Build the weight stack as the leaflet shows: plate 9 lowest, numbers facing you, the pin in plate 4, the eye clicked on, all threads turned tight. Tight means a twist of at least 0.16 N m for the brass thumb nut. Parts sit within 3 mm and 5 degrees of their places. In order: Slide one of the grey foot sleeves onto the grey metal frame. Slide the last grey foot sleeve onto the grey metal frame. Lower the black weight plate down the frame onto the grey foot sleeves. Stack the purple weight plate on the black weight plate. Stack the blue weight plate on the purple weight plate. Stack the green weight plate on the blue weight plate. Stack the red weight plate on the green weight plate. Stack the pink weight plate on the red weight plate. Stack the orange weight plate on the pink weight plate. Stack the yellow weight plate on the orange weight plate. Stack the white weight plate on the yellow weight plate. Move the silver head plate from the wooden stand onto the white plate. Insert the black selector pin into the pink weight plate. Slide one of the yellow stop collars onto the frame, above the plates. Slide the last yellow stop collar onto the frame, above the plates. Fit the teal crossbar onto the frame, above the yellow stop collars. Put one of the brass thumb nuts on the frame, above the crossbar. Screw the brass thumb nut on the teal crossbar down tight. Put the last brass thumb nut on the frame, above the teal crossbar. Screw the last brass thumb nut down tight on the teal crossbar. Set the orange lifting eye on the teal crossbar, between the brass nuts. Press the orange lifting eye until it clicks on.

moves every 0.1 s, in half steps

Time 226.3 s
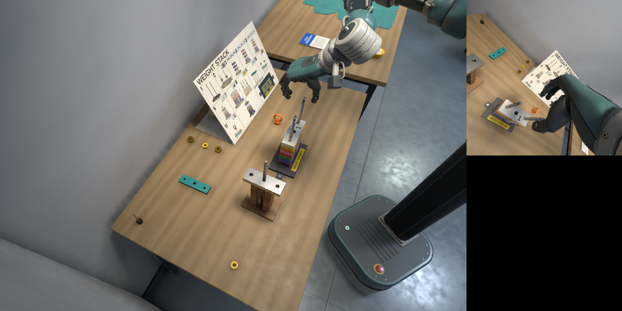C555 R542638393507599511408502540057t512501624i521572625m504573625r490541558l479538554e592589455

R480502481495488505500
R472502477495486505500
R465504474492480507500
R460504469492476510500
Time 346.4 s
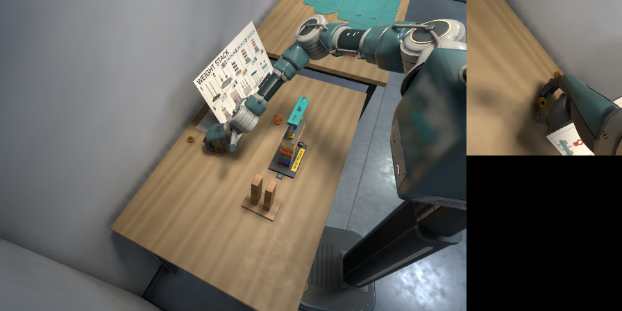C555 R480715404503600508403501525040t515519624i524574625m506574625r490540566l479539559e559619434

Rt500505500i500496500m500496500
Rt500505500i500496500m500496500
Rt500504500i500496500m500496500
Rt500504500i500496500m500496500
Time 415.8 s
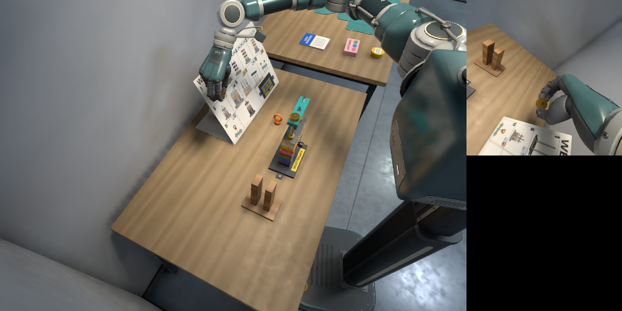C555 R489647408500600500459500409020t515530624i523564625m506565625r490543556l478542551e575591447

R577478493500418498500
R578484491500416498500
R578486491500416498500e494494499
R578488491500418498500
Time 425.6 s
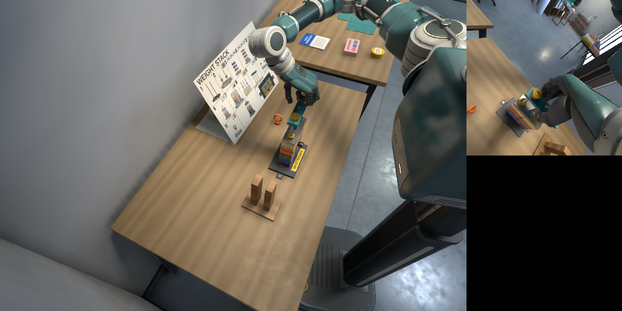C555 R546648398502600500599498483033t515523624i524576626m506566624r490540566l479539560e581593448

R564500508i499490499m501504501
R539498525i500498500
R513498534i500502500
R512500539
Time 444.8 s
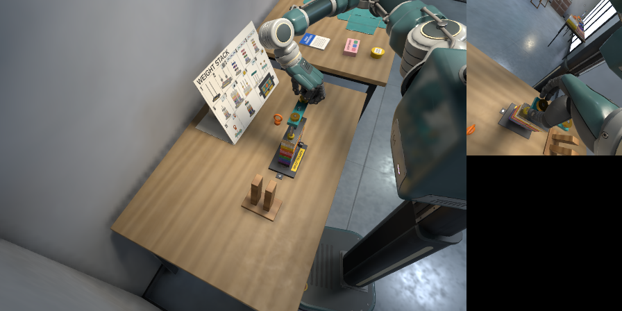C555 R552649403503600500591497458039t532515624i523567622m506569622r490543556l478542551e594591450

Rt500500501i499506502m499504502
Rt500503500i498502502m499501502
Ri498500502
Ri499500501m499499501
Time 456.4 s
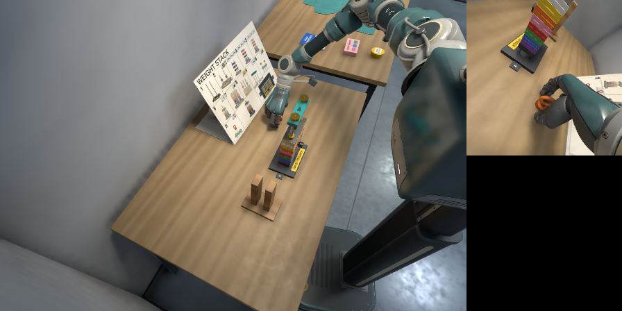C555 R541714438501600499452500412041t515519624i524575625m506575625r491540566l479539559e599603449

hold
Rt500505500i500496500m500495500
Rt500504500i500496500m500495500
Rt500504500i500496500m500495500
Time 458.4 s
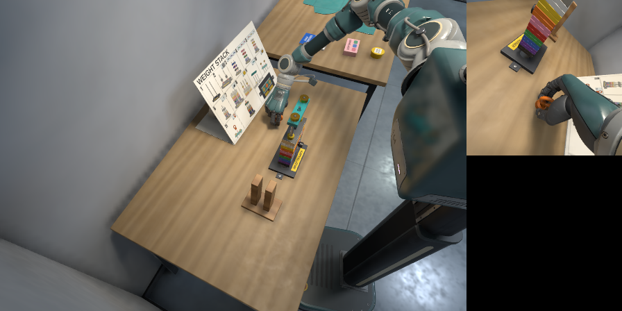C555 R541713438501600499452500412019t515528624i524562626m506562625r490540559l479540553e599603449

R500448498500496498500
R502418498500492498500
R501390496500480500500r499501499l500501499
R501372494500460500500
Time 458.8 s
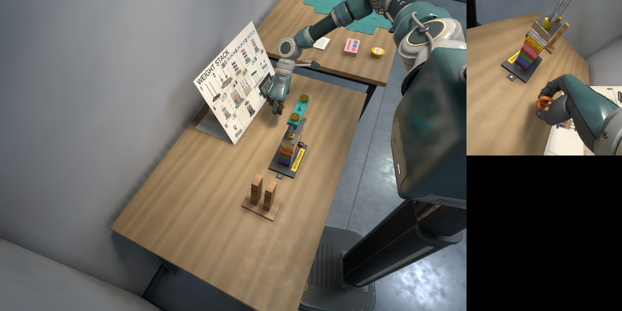C555 R541694437501600499463500407019t515528624i524562626m506562625r490541557l478541552e606595449

R503366488500442500500t501513497i499494498m500494498r500501499l500501499
R502366480500432500500t501514496i499493498m500493497r500501499
R505366470500426498500t501515496
R505368460498424498500r500501499
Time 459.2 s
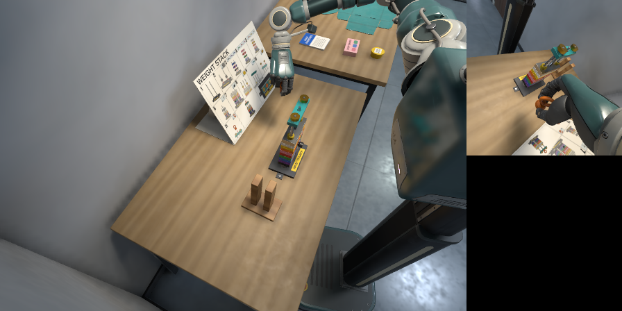C555 R541664433501600501513500401018t515529624i524561626m506562625r490542556l478542551e609589449

R506374446498424498500
R509382432498424498500
R511394414498424498500
R512410398498424498500e441502505
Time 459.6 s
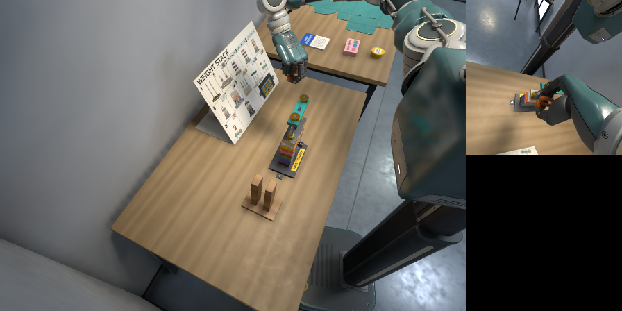C555 R543640418501600501564500423018t515529624i524561626m506562625r490543556l478542551e603590450

R513438388498432498500e430500503
R513470388498444498500
R513504405498460498500
R511530433498476500500
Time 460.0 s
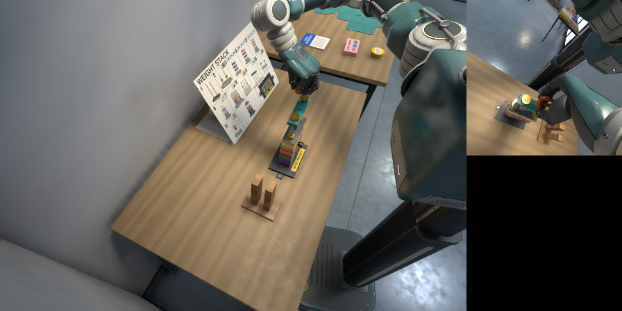C555 R545636397502600501588499452018t515529624i524561626m506562625r490543556l478542551e588591450

R507538459498488500500
R504530480
R502518492t501512497i499494498
Rt501510498i499495499m500495498
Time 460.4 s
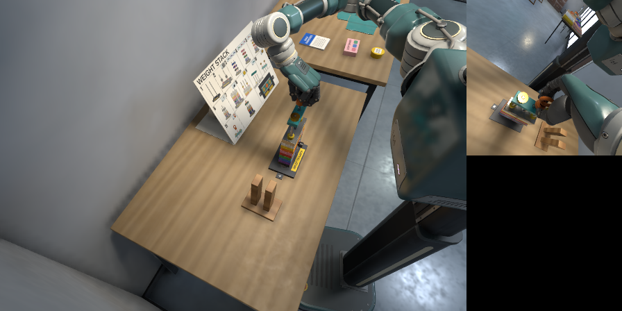C555 R546642394502600501589499455018t515528624i524561626m506562625r490543556l478542551e585593449

hold
hold
Rt501511497
Rl501499501
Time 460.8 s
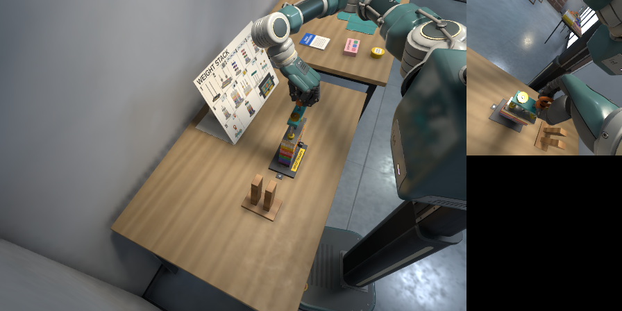C555 R546642394502600501589499455019t515528625i524561626m507562625r490543556l478542551e585594449

hold
R503500497i499495498
Rl501499501
hold
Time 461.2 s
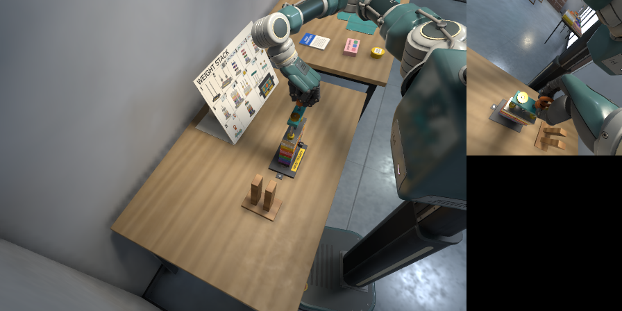C555 R546642394502600501589499455019t515528624i524561625m507562625r490543556l479540552e585594449

Rl501499501
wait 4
R500500498
R502504498502502500500
R503508497502504502500
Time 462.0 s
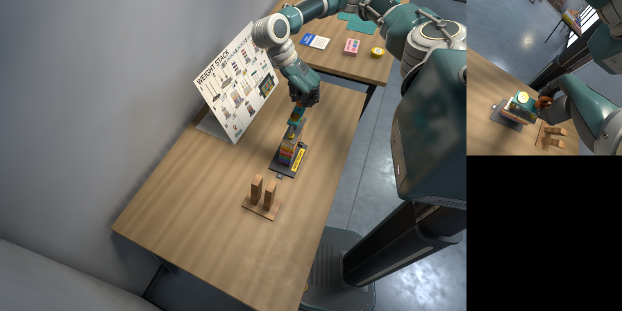C555 R546643394501600501589499454019t515528624i524561625m507562625r490543556l479540552e585594449

R503508497502504502500
R504508499502504500500
R504508499502504500500
R503508497
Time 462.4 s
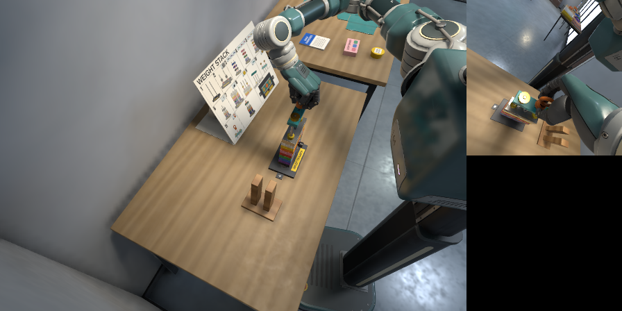C555 R547645394501600502587500451019t515528624i524561625m507562625r490543556l479540552e586594449

R501508496502502500500
R501510496
R502510498
R502510498
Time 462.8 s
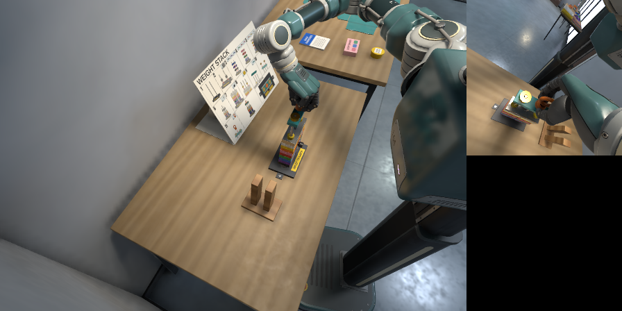C555 R547647394501600503587501451019t515528624i524561625m507562625r490543556l479540552e586595449

R502510498
R501508496
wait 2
Rt501508498i499496499m500496499l500499501
Rt500503500i500499500m500499500
Rt500499500i500501500m500501500l500501500
R502500498t500499500i500501500m500501500l500501500
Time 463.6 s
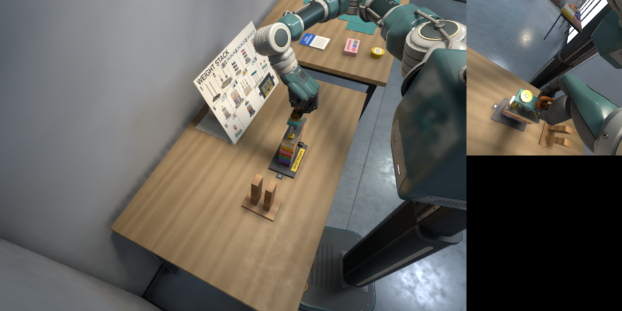C555 R547648394501600503587501451021t515527625i524562626m507563626r490543556l479540553e586595449

Rt500498500i500502500m500502500
Rt500498500i500503500m500503500
Rt500497500i500503500m500503500l501500500
Rt500499500i500504500m500503500r500499502l501500502
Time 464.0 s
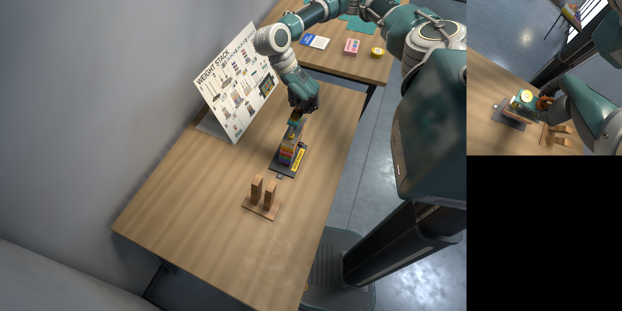C555 R547648394501600503587501451027t515524625i524566626m507566626r490543556l479540553e586595449

Rt500501500r500498506l500500502
Rr500499505l500499505
hold
R500492498498498500500r500500502l501500504
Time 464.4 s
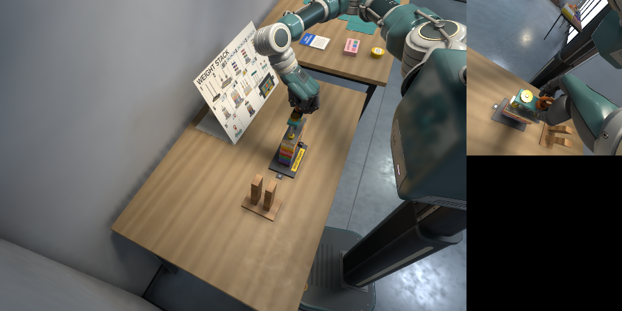C555 R547648394501600503587501451028t515525625i524568626m507567626r490541562l479539558e586595449

R500486498498496500500r500500502
R501484496498496500500
R503484497498496500500r500500502
R502482498498496500500
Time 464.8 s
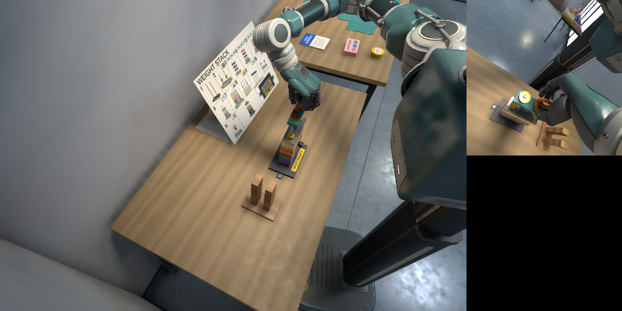C555 R547645394501600501589499454028t515525625i524568626m507567626r490541564l479539559e586594449

R502484498r500500502
R501490496500498500500r500499501
Rr500499501
hold
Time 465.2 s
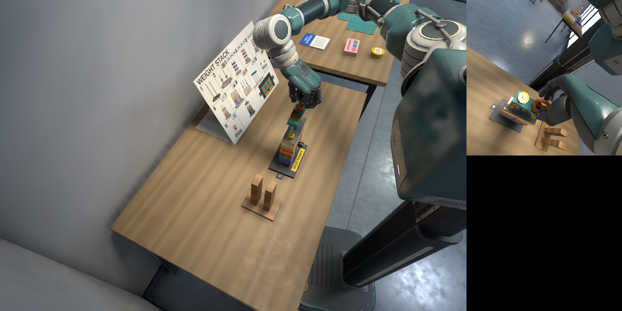C555 R547643394501600500589499455028t515525625i524568626m507567626r490540566l479539560e585594449

hold
hold
hold
R503500497
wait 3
Rt500506500i500494500m500494500
hold
Rt500506500i500493500m500494500
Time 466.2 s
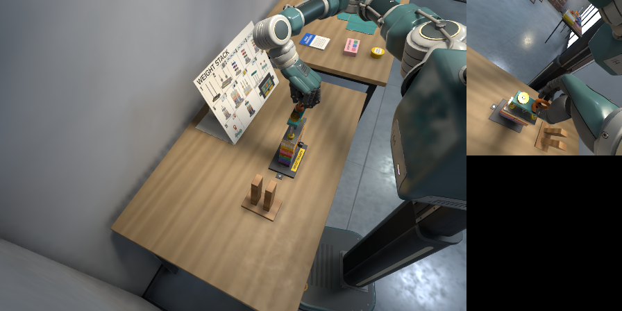C555 R547643394501600500589499455017t515530625i524563626m507562626r490540566l479539560e585594449

Rt500506500i500493500m500494500
Rt500505500i500493500m500494500
Rt500505500i499493500m500494500
Rt500506499i499493499m500494499
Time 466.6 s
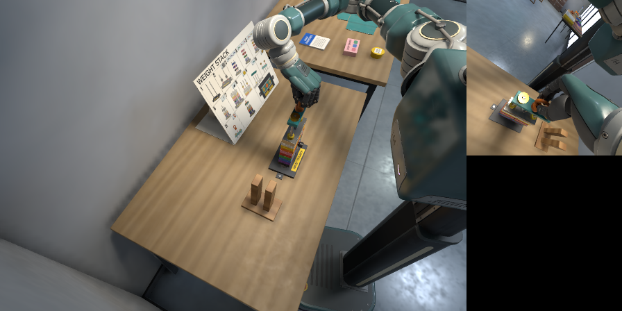C555 R547643394501600500589499455003t515537625i524554626m507555626r490540566l479539560e585594449

Rt500506499m500495499
Rt500505500i500498500
R500500498t499500500i500499500m499499500
Rt500503498i499496498m499497498l500500499
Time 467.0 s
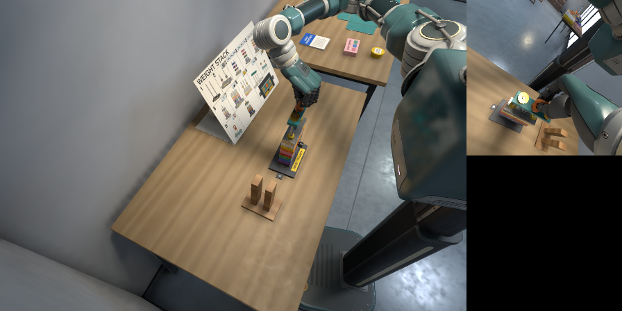C555 R547643394501600500589499455000t515540625i524553626m506553626r490540566l479539560e585594449

Rt501507497i498493497m499495497r500500497l500500497
Rt501510496m500494497
hold
Rl501499499
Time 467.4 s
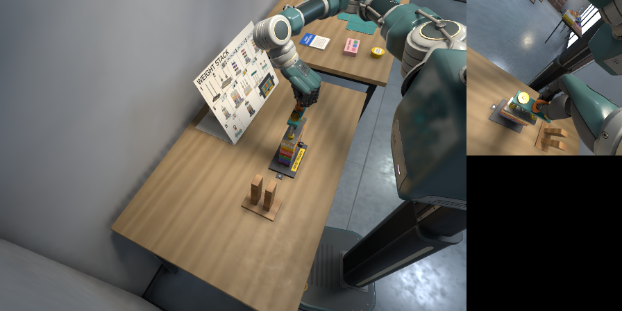C555 R547643394501600500589499455000t515542623i523551625m507552625r491540563l479539557e585594449

Rl501499499
hold
Rl500499498
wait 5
R502500498500504500500
R500500498500508500500
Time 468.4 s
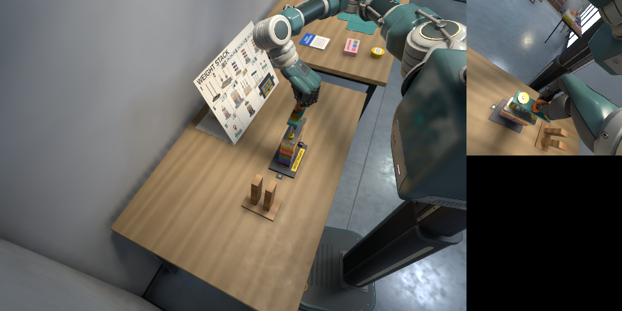C555 R547643394502600500589499454000t515542623i523551625m507552625r491540563l479538554e586594449

R500502498
R500504498
R500506498500502500500
R500510498
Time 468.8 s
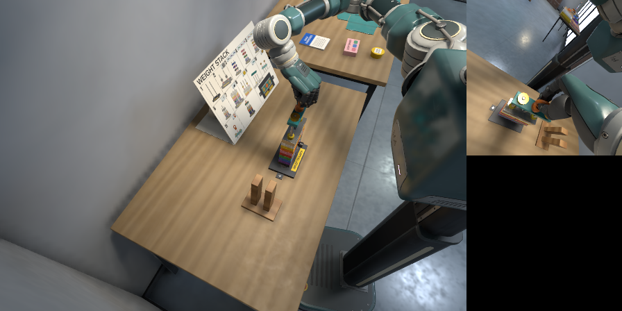C555 R547644394502600500587498451000t515542623i523551625m507552625r491540563l479538554e586594449

R500510498
R500512498t501506498
R500514498i499496499
R500516498
hold
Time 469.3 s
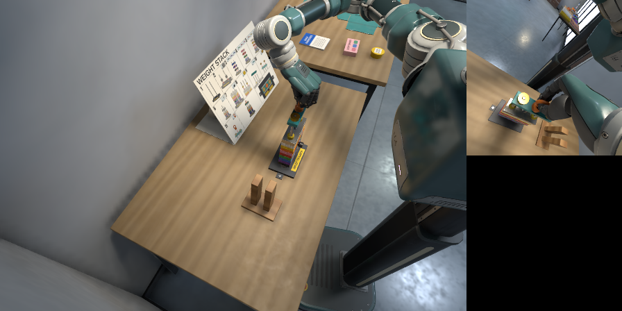C555 R547644394501600500587499451000t515541623i523551626m507552625r491540563l479538554e587594449

R500516498i499496498
Rt501504499m500497499
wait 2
R500510498
R500504498
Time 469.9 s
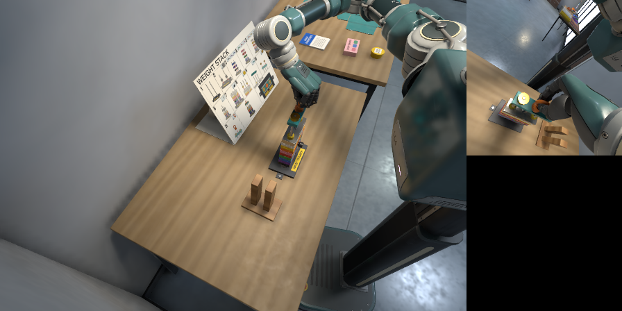C555 R547644394501600500587499451000t515541623i523551625m508552625r491540563l479538554e587594449

R500500498
R500496498
R500492498
R500490498
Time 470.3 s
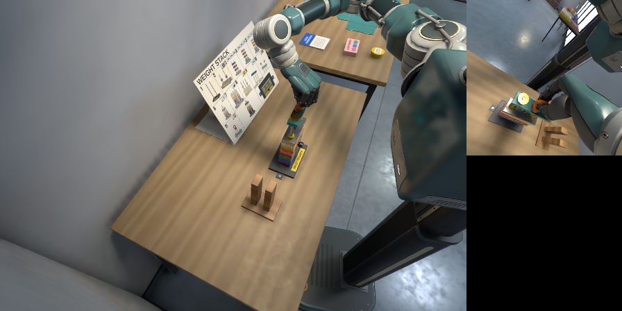C555 R547643394502600500587498451000t515541623i523551625m508552625r491540563l479538554e587594449

hold
R501494496
Rt501504499
hold
Rt500496500i500502501m501503500
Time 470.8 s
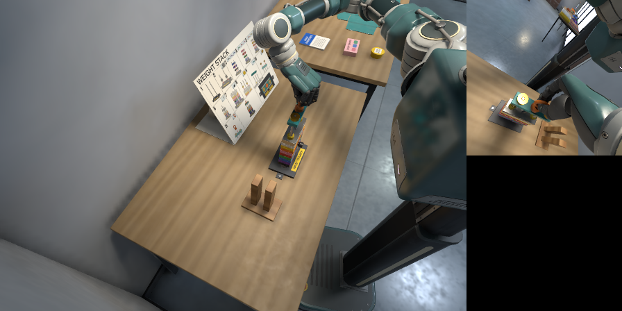C555 R547643394502600500587498451000t515540624i523551625m508552625r491540563l479538554e586594449

Rt501496500
Rt502497500i500503501
Rt500494500i500503500m500503500
Rt499493501
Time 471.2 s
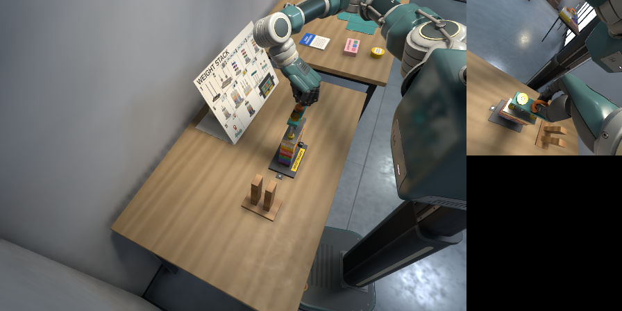C555 R547642394502600500587498451004t516536624i523554626m508555625r491540563l479538554e586594449

Rt498492501i499503500m500503500
Rt498491501m499503500
Rt498492500i499503500
Rt498492500m499503500
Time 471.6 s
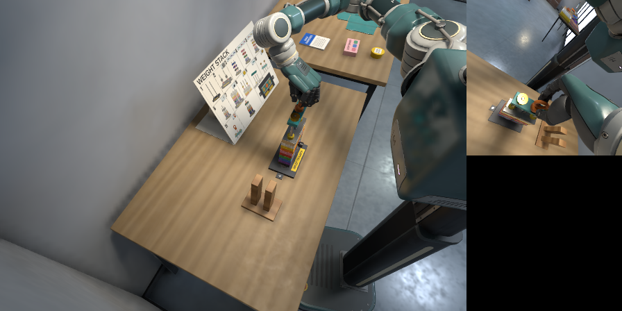C555 R547643394502600500587498451018t514525625i522557626m508559625r491540563l479538554e586594449

Rt499494500i499503500m499503500
hold
Ri499503500m499503500
hold
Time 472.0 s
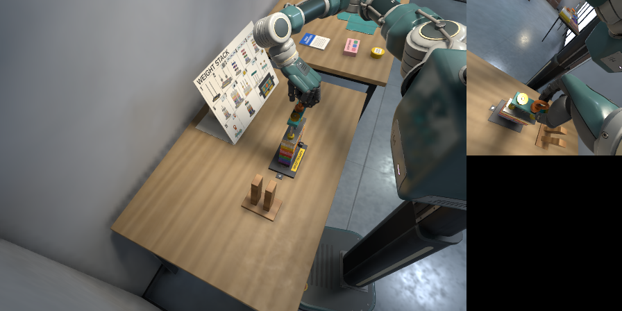C555 R547643394502600500587498451027t513519625i521560626m506562625r491540563l479538554e586594449

R502496498i500502500m499503500
R502484498t500501500i500502500m499503500
R503468497i500502500
R507440489i500502500m499503500
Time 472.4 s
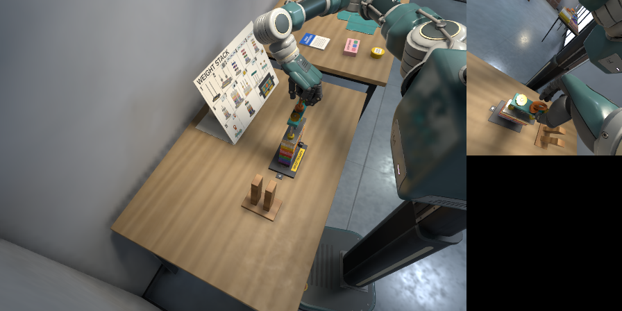C555 R547639394502600500587498451029t513520625i521563626m505566625r491540563l479538554e587593449

R515416479i500502500m499503500
R531418460i500502500m499503500
R546436443i500502500m499504500e492476500
R546456441i500502500
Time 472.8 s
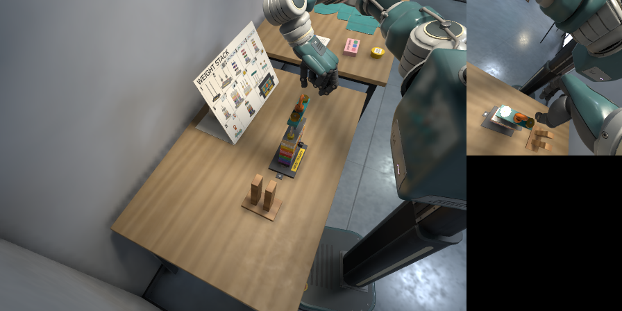C555 R553623386501600500587499451032t513520625i521565626m504570625r491540563l479538554e584589449

R538472447500500500500i500502500m500504501
R527486463i500502500
R517492477i500502499m500502500
R511496488i500502500
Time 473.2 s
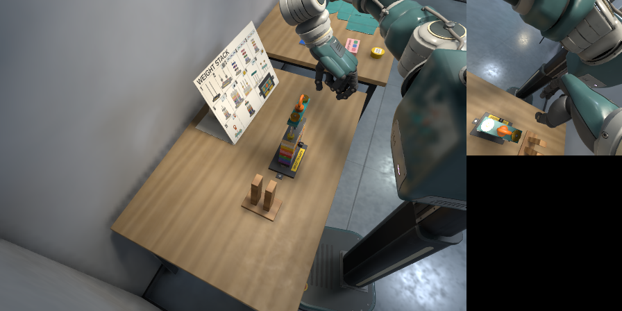C555 R559619379501600501587499451035t513520625i521567625m504573626r491540563l479538554e582587449

Ri500503500
Ri500503500
Ri500503500
Ri500503500
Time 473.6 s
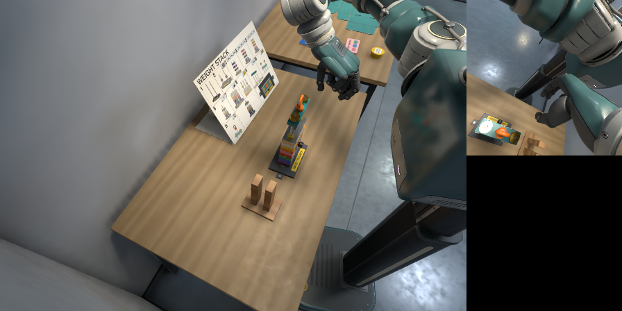C555 R559619378501600500587499451038t513520625i521571625m504574625r491540563l479538554e582587449

Ri500503500
hold
hold
hold
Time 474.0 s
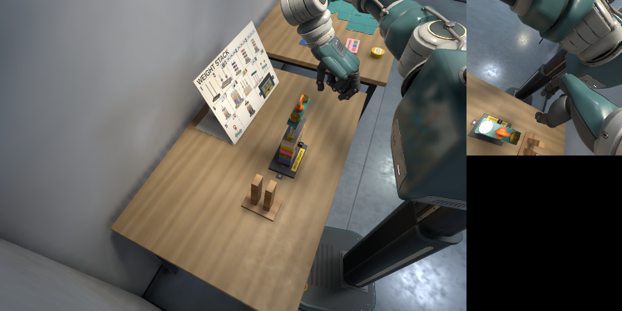C555 R559619378501600500587499451039t513520625i521574625m504574625r491540563l479538554e582587449

hold
hold
hold
hold
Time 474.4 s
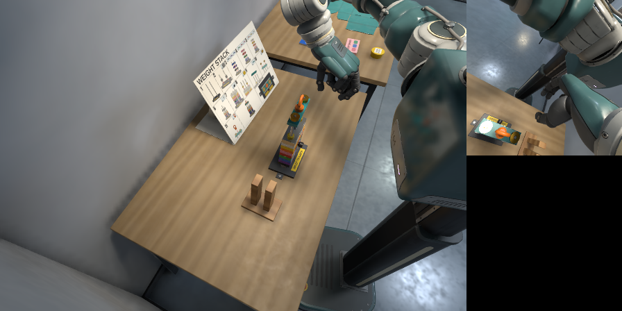C555 R559619378501600500587499451039t513520625i521574625m504574625r491540563l479538554e582587449

done
